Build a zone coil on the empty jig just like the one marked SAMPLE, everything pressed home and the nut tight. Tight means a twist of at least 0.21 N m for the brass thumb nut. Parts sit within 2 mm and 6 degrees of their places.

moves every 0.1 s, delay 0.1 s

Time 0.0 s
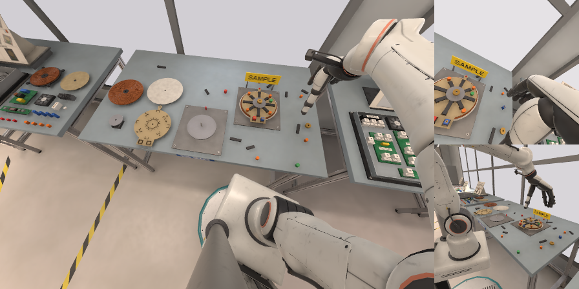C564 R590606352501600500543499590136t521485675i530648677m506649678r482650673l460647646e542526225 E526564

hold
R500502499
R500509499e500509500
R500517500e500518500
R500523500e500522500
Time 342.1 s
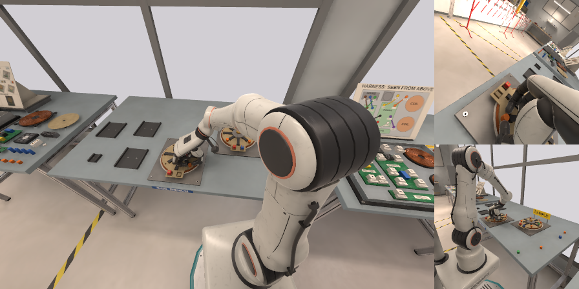C547 R464650350500600501401500484015t525540654i525591656m509563595r486560583l469557576e528533277 E492547

Rm500500508r500498507l501499505
Rm500499507r500499506l501500503
Rm500499505r500501505l500500502
Rr500500503l500500502
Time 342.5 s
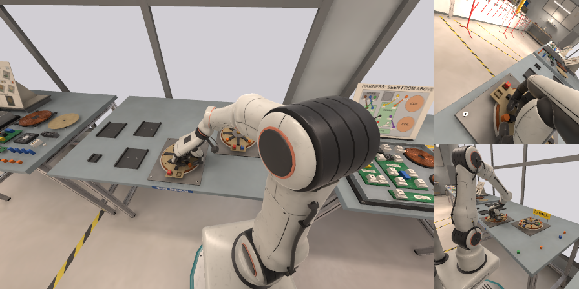C547 R464650350500600501401500484016t525540655i524593657m509562603r486557590l469556581e528533277 E492547

Rm500500502r500500503l500500502
R501498499l501500502
R501496499
R501492499l501499501
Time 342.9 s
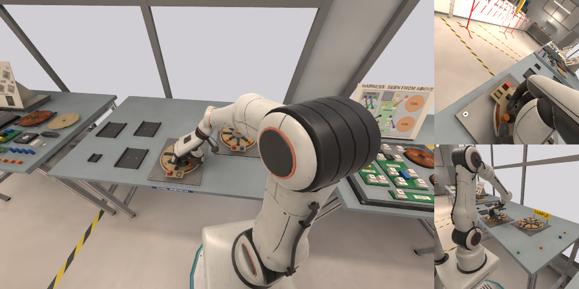C547 R464649349500600501401500484016t525540655i524593657m509562605r486557594l470556584e528533276 E492547

R501489499l500499501
R507486500500501500500
R519484501500503500500
R535483502500506500500
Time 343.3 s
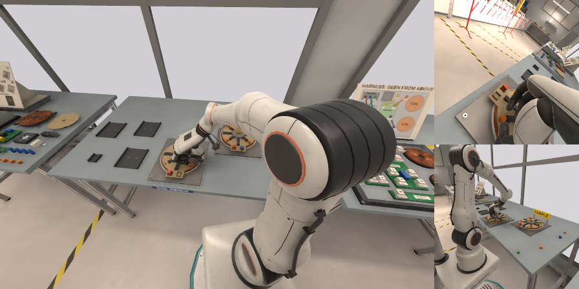C547 R468643350500600501401500486016t525540655i524593657m509562605r486557594l469555585e530532272 E492547

R551486503500509500500
R560490503500510500500
R563494502499509499500
R563497500499508499500
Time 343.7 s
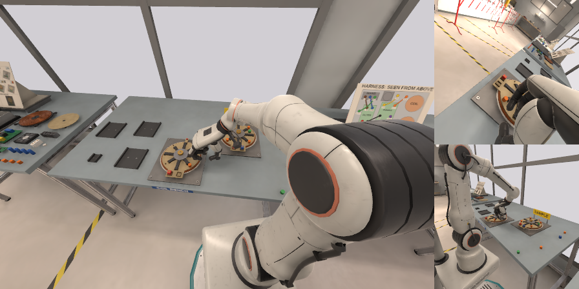C547 R491639351498600502400498500016t525540655i524593657m509562605r486557594l469555585e534532263 E492547

R564499498499508498500
R565501494499508498500
R563502491499507498500
R563503488499507498500
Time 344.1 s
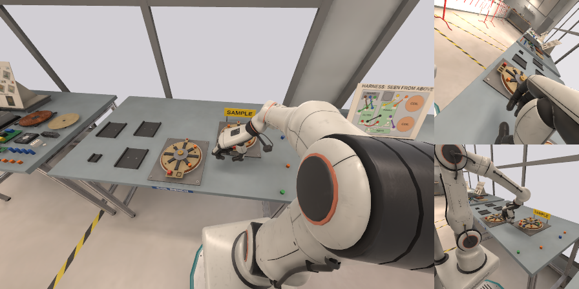C547 R515639350498600502401498511016t525540655i524593657m509562605r486557594l469555585e534532259 E492547

R562505484498507497500
R560506480498507497500
R558507476499506498500
R556508471499506498500
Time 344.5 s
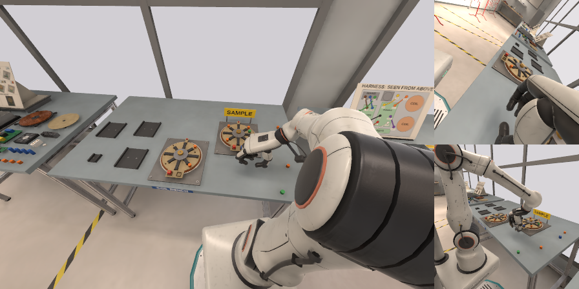C547 R545641341498600503403498522016t525540655i524593657m509562605r486557594l469555585e532532258 E492547

R554510467498506498500
R549511464498506498500
R544512461498507498500
R534512465497506498500
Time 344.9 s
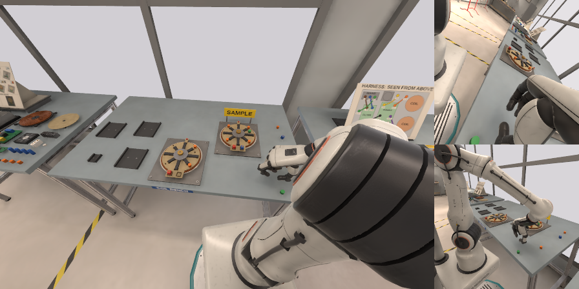C547 R566645326498600503405497532016t525540655i524593657m509562605r486557594l469555585e533532260 E492547

R522510475497503498500
R511507486498501498500
hold
hold
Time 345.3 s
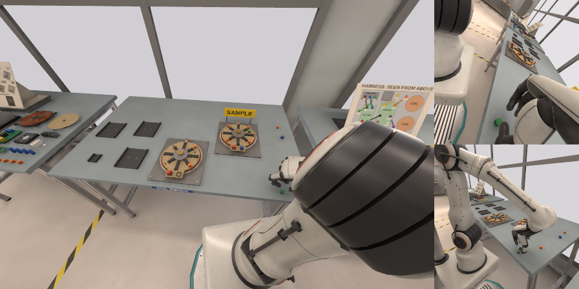C547 R572648319499600502407499536016t525540655i524593657m509562605r486557594l469555585e534532261 E492547

hold
R500500500
R500501500
R500505500499500499500
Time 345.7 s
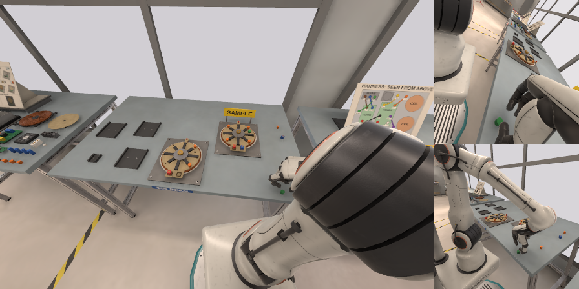C547 R572649319500600501407500535016t525540655i524593657m509562605r486557594l469555585e534532260 E492547

R500509501
R500511501
R500511500
R500510500
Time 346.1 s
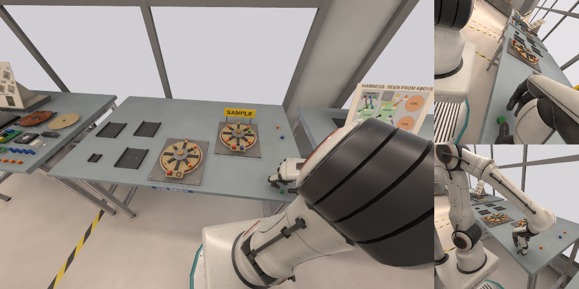C547 R573653319501600500407501535016t525540655i524593657m509562605r486557594l469555585e536532262 E492547

R500508500
R500507500
R500505500
R500503500
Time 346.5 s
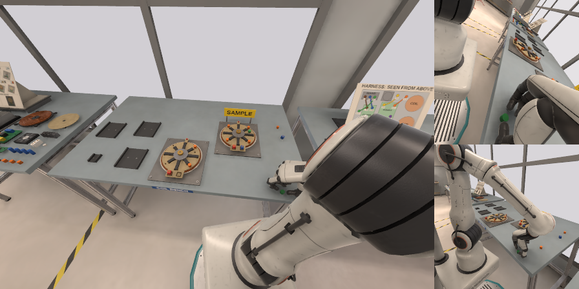C547 R573656319501600500407501536016t525540655i524593657m509562605r486557594l469555585e537532263 E492547

hold
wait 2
Rt500505500i501495500
hold
Ri501495500
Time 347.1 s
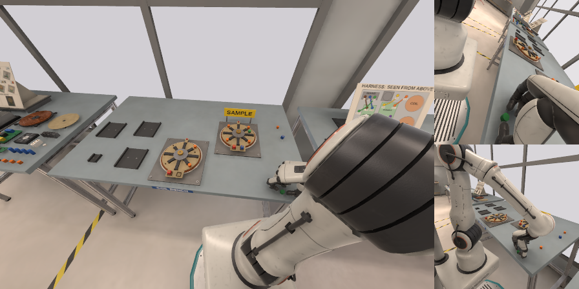C547 R573657319501600500407501536012t525543655i525591657m509562605r486557594l469555585e538532264 E492547

Ri500495500
Rt499502500i500495500
Rt499502500i500495500
Rt500504500i501495500
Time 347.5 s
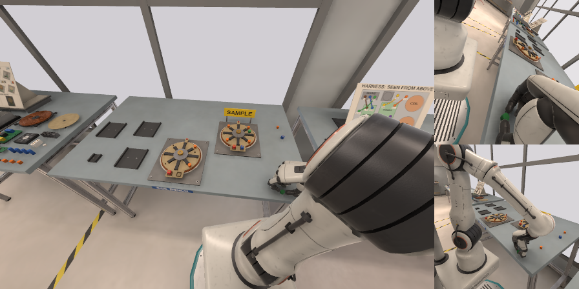C547 R573657319501600500407501536006t524546655i525585657m509562605r486557594l469555585e538532264 E492547

Ri500494500
Rt501502498i501497498m500500499r500500499
Rt501508496i501492495m500500496r500500496l501501497
Rt502513493i503488492m500499495l501501496
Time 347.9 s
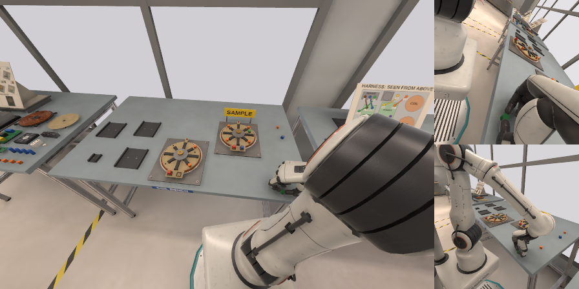C547 R573657319501600500407501536003t524547655i526582657m509562605r486557593l469555584e538532264 E492547

Rt501514493i502488493m500500495r500500496
Rt501515493i502486493m500500495r500500496l501501496
Rt501514494m500500496r500500496
Ri503486493m500500496r500501496l501501497
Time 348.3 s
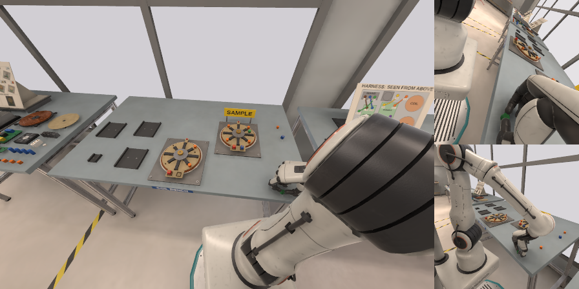C547 R573657319501600500407501536001t524549654i526581656m509562598r486557588l470557579e538532264 E492547

Rm500500496r500501496l500501497
Rt502514494m500500496r500501496l500501497
R500498500m500500496r499501496l500501497
R500496500
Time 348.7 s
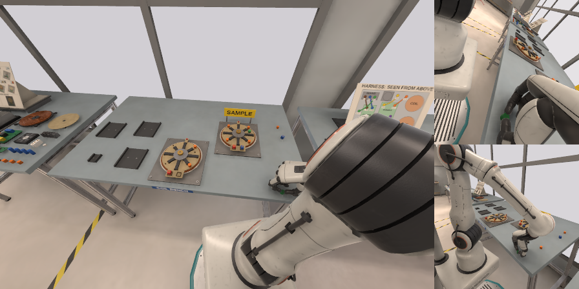C547 R573657319501600500407501536001t524549654i527581657m509562593r486558583l470558575e538532263 E492547

R496492506500501499500m500502498r499502498l500501498
R489487516499502499500
R479483529499503500500
R468483540500505500500m500501499r500502499
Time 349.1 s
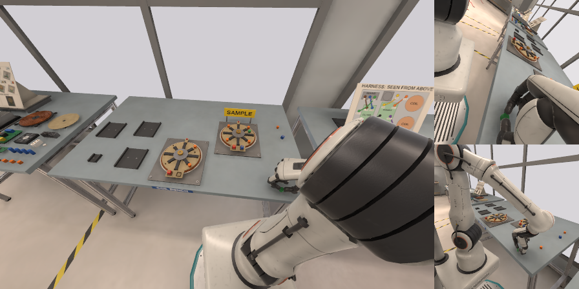C547 R569652324502600499407502537002t524549654i527581657m509563590r485560580l469559573e535532262 E492547

R459485544501506500500
R453486543502508501500
R450488539502510501500
R447489535503512501500
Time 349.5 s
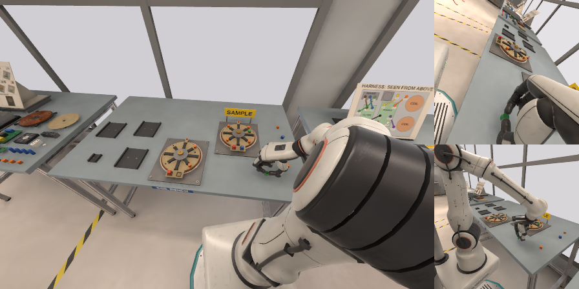C547 R551646342502600498412503547002t524549654i527581657m509564589r486561580l469559572e532532257 E492547

R444490531503514501500
R443491528503518501500
R447493523503519502500
R454494517504519502500
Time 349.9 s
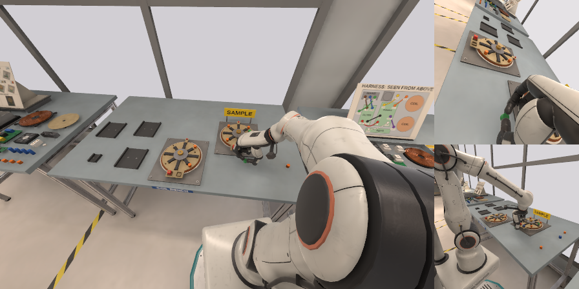C547 R527643355503600497425504566002t524549654i527581657m509564589r486561580l469559572e531532249 E492547

R461495513503518501500
R466496511503517501500
R472498509503516502500
R476498507502514501500
